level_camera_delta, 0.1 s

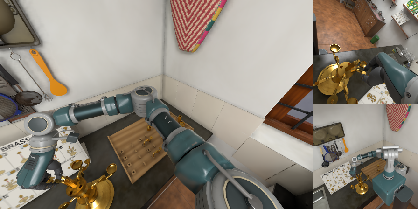R -359 443 123, -2 100 0, -20 0 -98, 0, tips 15 34 124, 16 54 126, 7 45 62, -10 43 56, -22 41 51. Base. Head -40 38. Camera 700, 0 62 79, 100 0 0

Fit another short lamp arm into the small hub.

R501503501500500500499t502515495i503483493m500500500r500500500l501499500 B500500500
